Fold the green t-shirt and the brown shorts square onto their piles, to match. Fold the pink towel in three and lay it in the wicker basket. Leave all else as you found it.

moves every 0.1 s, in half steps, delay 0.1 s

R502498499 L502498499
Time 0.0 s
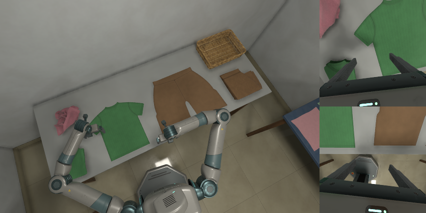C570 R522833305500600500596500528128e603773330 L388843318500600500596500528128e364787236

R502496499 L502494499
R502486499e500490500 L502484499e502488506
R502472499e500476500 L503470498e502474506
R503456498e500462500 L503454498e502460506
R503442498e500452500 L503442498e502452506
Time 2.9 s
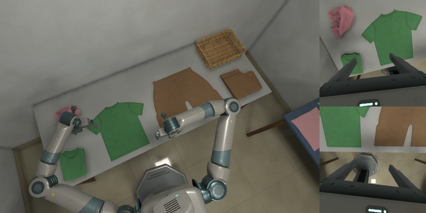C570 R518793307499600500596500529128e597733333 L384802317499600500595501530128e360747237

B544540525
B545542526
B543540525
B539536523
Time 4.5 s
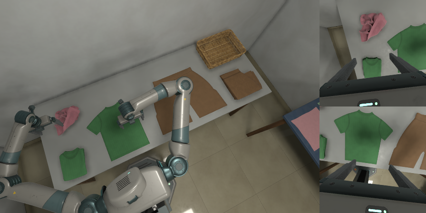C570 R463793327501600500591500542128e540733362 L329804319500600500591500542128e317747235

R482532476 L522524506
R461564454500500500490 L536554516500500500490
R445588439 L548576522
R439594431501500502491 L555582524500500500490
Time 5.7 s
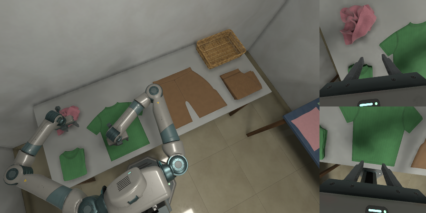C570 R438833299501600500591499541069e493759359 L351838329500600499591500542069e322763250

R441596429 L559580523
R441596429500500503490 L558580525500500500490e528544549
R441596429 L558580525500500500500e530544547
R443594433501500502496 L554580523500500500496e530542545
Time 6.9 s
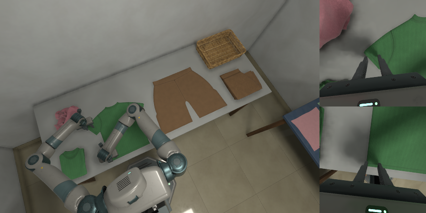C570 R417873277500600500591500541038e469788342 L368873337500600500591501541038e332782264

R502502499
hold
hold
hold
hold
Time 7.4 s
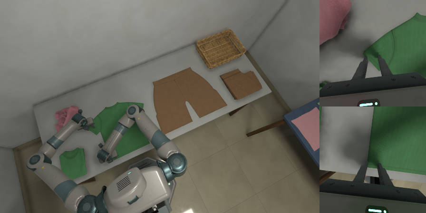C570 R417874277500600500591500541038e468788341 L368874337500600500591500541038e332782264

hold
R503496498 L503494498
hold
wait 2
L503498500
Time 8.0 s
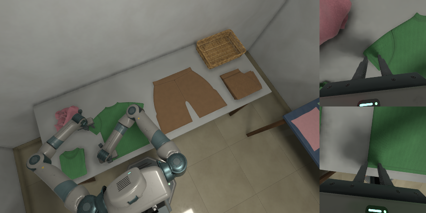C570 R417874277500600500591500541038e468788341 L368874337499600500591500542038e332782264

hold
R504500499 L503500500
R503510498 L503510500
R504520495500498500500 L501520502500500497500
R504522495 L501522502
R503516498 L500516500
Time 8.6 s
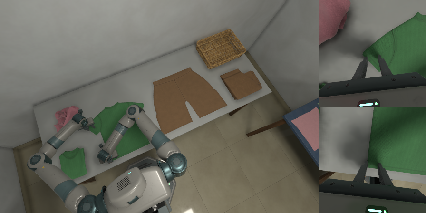C570 R417876277500600500591500542038e469789341 L368876337500600500591500541038e332783264

R503510498 L503510498
R502506499 L503506498
hold
hold
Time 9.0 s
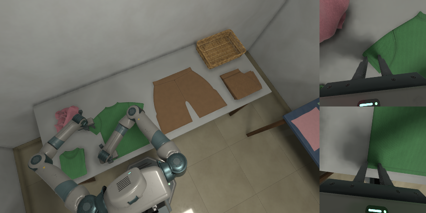C570 R417878276500600500591500542038e468790340 L368878337501600500591499542038e332784264

hold
R506504501498500501490 L506504501500500500490
R508504501498500501490 L508502501500500500490
R510504503498500501490 L511502502500500500496
R510504503500500500490 L511502502500500500490
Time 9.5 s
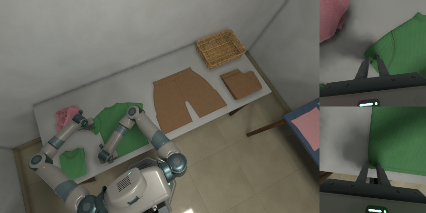C570 R418878277500600500591500542028e469791341 L368878337500600500591500542029e333784264

R511504505 L512502503
R511504505501502502493 L511502502500500500493
R514504505 L512502503
R512504503500500500494 L511502502500500500494
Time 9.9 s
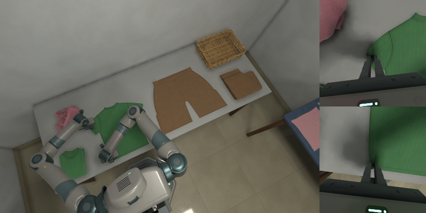C570 R419878277500600500591500542012e470791341 L370878338500600500591500542012e333785265

R514504505500500500494 L514502502500500500494e507500510
R514504505 L512502503e507500510
L511502502e506500508
Le505502506
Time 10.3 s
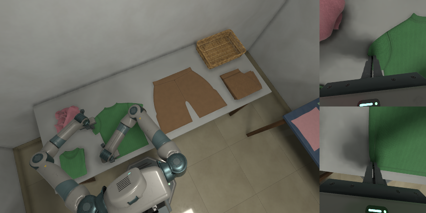C570 R420878278500600500591500542005e472791343 L371878339500600500591500542005e334784266

R506504501500500500490
hold
hold
R506498501 L507490500
R507490502500500503500 L511478502
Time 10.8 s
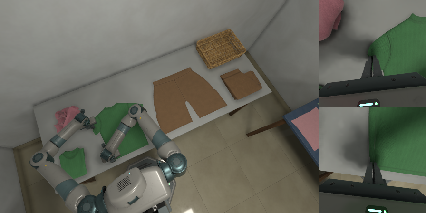C570 R421878278500600500591501542004e472791343 L372878339500600500591500542005e334784267

R508484504498500504500 L512466503
R508478501498500507500 L515460504
R510478503495500511500 L518454504498500501500
R511478502495500514500 L523448508496500505500
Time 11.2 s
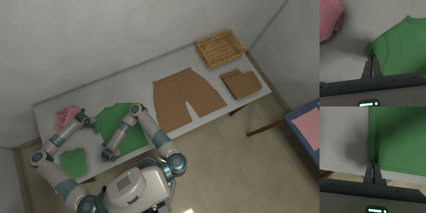C570 R422875278497600499591503542004e475789345 L373873339500600500591500542005e334781267

R512480503493500515500 L528444511496502508500
R514482505492500516500 L531444512496502508500
R515482507490500517500e553498528 L536446516495500511500
R516482505491500519500 L543450518494500512500e536472553
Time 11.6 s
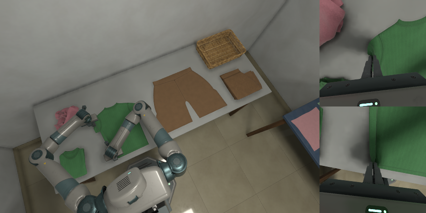C570 R423872279488599495590513542004e482789349 L378864341496600498591504541005e337777273

R518480504491500519500 L550452520493500515500e545468561
R519482506491500519500 L553456521493500515500e547468560
R519484506491500519500 L554464523493500515500
R519486506490500520500 L557474523492500513500
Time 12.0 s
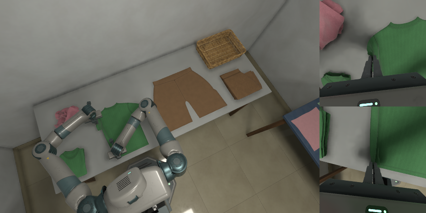C570 R426869281478597490588524541004e493790354 L386856345488599495590513541005e344772283

R519486506490500520500 L558480525494500512500
R520486507490500520500 L559484523494500512500
R520490507491500519500 L558492525495500514500
R519494506491500519500 L557502523495500514500
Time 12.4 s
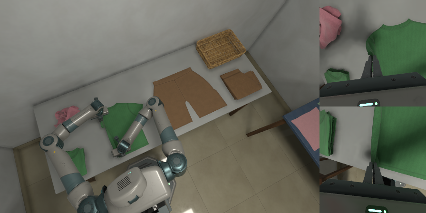C570 R429867282467593485585537539004e506793357 L395853349481598491589521540005e355770293

R518498504491500519500 L557510523495500514500
R516500505491500519500e578514505 L554514523495500514500
R514502505491500519500 L550520520495500514500
R512504503493500518500 L546526518495500514500
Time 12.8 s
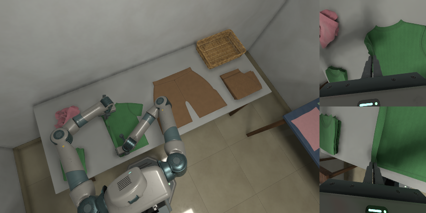C570 R432867283457588480580547537004e519796358 L404855354473596488587529539005e368772301

R512508503493500518500 L545532517495500514500
R511508502492500516500 L543534518495500514500
R510510503492500516500 L538534514495500514500
R506510501493500515500 L534536512495500514500
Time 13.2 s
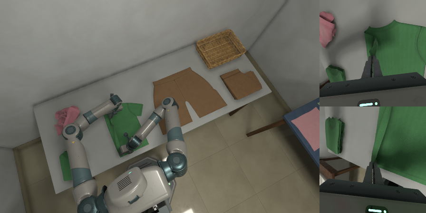C570 R434868284449583476575556534004e530800357 L412860357466593484584538538005e382776307

R503512500495500514500 L527538510495502511500
R503514500495500514500 L524538509495502511500
R502516499493500515500 L520536507497500510500
R502516499493500515500 L516534505497500510500
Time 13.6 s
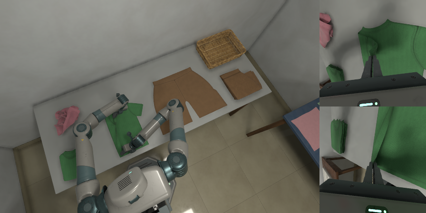C570 R435870285442577473570564532004e539804355 L417867359460590481582545537005e393781310

R500516497493500515500 L512532503499500508500e553520508
R500514497494500512500 L510530500498500507500
R499510496496500508500 L506518501
L502508499500500503500
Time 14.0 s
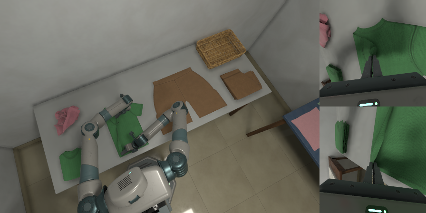C570 R435873285436571470565570530004e545807352 L419873360455587479579549536004e401784310

hold
R499500498
hold
hold
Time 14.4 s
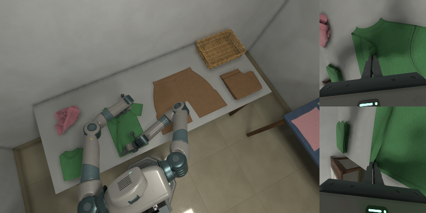C570 R435874284436570470564571529004e546808352 L419874360455587479579550536004e402784311

hold
hold
R496498495 L496498495
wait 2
R498500497
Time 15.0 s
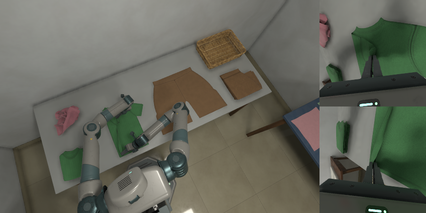C570 R435874284436571470564571529004e545808352 L419874360455587479579550536004e401784310

hold
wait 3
R504498499
R508498501 L502498499
R512498503
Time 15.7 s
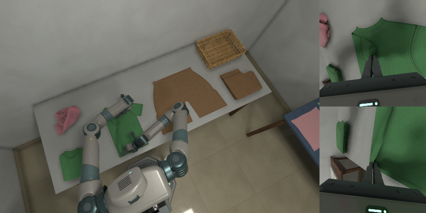C570 R435874284436571470564571529004e546808352 L419874360455587479579550536004e401784310

R512498503500500500510 L504498499500500500511
R512496503502500496500e500482510 L504496499500500497500
R512492503504500492524e486476515 L508492501502500496517
R510488503506500488500 L510490503504500495500
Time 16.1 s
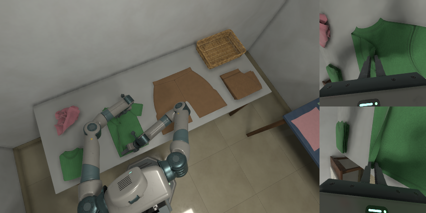C570 R437874286436571470565570530026e547806353 L420873360455587479579549536028e401784311

R510488503508500487500 L510490503504500495500
R507490502 L508492501
hold
R502498499500500497500
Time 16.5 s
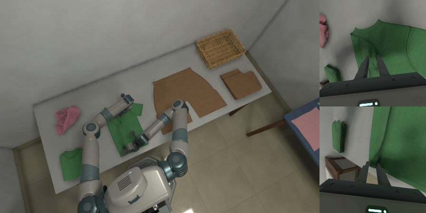C570 R439872286441576473569565532028e544803355 L422872361457588481580547537030e401784311

hold
hold
hold
hold
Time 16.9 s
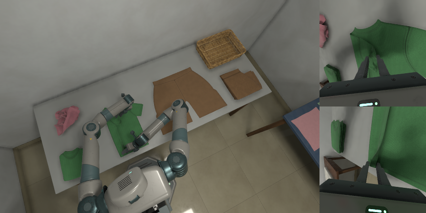C570 R439872286442576473569564532028e543803355 L422872361457588481580547537030e401784311

R504502499506500488514 L501502502505500486514
R510504500513500473528 L504504505511500475527
R512506503517500463500 L503506508517500465500
R516508505519500459500 L506508508517500463500
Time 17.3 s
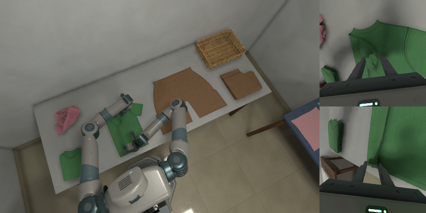C570 R440872287446580475573560534054e539801356 L423873362463591483583541538057e397784310

R526508508519500459500e401454518 L522506513517500465500
R538506514519500461500e413450514 L541504519515500469500
R546506518519500461500 L554502523513500471500
R547504520517500463500 L557504523511500475500
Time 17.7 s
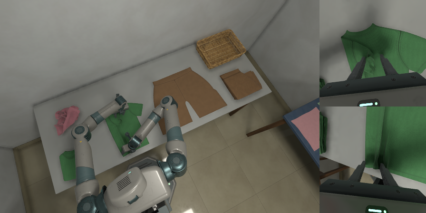C570 R444874289469594486585534539056e520793359 L427874365484598493590518541057e385786306

R544504520517500465500 L550502520509500478500e503510498
R541502519515500467500 L546498518508500484500
R540500518515500469500 L542496516508500487500
R542496516513500471500 L539490513506500488500
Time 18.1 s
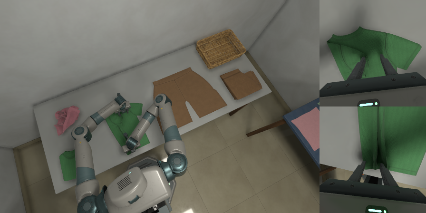C570 R451875292486599494590515541056e512788360 L434875368495600497591506541057e385787306

R551472522510500480500 L528470507
R561448529e531440519 L516444498
R568426535502500496500 L508424491
R568424535 L505422489
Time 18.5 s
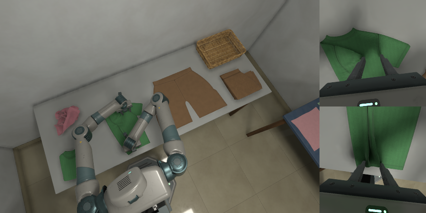C570 R459871296499600500591501542056e509782361 L439871370500600500591500541057e386786306

R548444522 L503444490
hold
hold
hold
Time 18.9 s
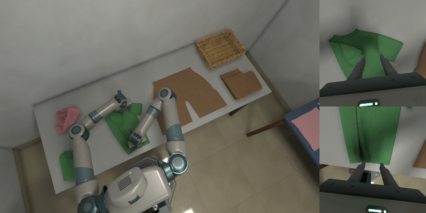C570 R468861301499600500591501542056e520773364 L440861369500600500591500541057e383780306

hold
hold
R470508480
R440518459500500503500
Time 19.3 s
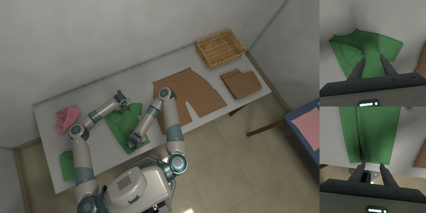C570 R468861301500600500591500542056e518773364 L440861369500600500591500541057e383780306

R414526444498500504500
R413528442499500506500e405542473
R438536459
R468544476
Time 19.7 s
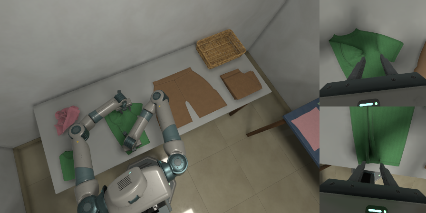C570 R455865293498600499591502542056e502780360 L440861369500600500591500541057e383780306

R493552490
R500552497
R502540499
R500526500
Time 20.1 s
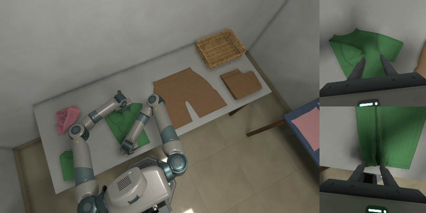C570 R453874291497600499591503542056e502787358 L440861369500600500591500541057e383780306

R499516498
R498512497
R491508494
R481506491
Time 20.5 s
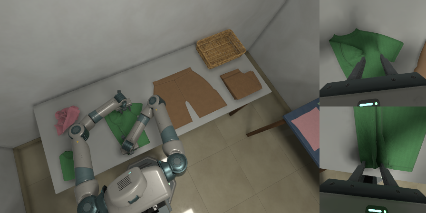C570 R453877291497600499591503542056e502789357 L440861369500600500591500541057e383780306

R473504490e478500494
R468504491e478500494
R467504492e478498494
R466504490
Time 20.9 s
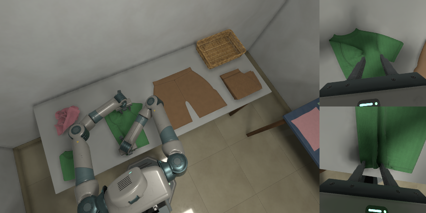C570 R449877290498600500591502542056e499789356 L440861369500600500591500541057e383780306

R467504489
R467504489
R467504489
R467504489
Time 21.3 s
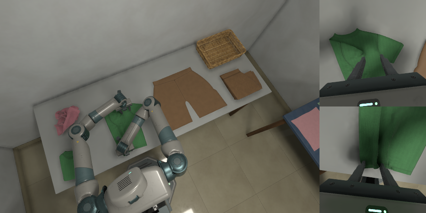C570 R444877289498600500591502542056e494788355 L440861369500600500591500541057e383780306

R467504489
R468504491
R478504494
hold
